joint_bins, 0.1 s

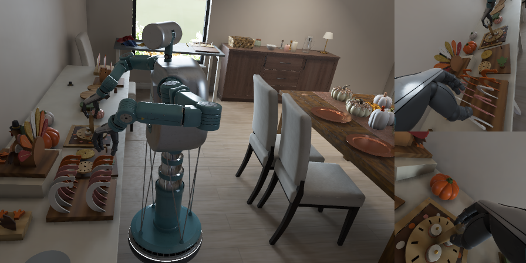R joints 83 53 -99 126 34 -75 91, 457 -199 136, 0 3 -100, 99 -11 0, 20, tips 15 27 125, 24 62 126, 6 62 125. L joints 85 115 -76 121 116 -59 -34, 320 450 282, 0 0 -100, -82 58 0, 42, tips 15 -18 124, 24 -76 126, 7 -75 125. Torso joints 325. Base. Camera 227 1535 907, -20 -88 -43, -98 17 11

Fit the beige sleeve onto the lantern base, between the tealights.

129 128 129 129 129 127 128 65 128 127 128 128 128 128 128 128 128 128 128 128 128 128 128 128 113 128 128 128 128 128 128 128 128 128 128 128 128 128
